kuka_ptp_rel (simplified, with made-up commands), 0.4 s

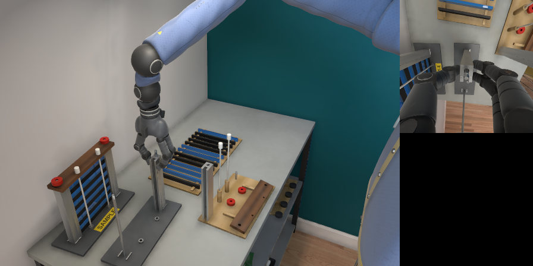R joints 105 23 -125 95 -61 10 -24, 808 -126 225, 1 -2 -100, -100 -8 -1, 20, tips 0 -22 176, 15 21 178, -15 21 177. Torso joints 866. Base. Camera 218 637 907, 41 -75 -52, -88 -47 -2

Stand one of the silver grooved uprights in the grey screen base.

GRIP(29.7)
SET_thumb({thumb_x 0.0, thumb_y -10.6, thumb_z 2.4})
SET_index({index_x 0.0, index_y 10.7, index_z 1.4})
SET_middle({middle_x 0.0, middle_y 10.8, middle_z 1.4})
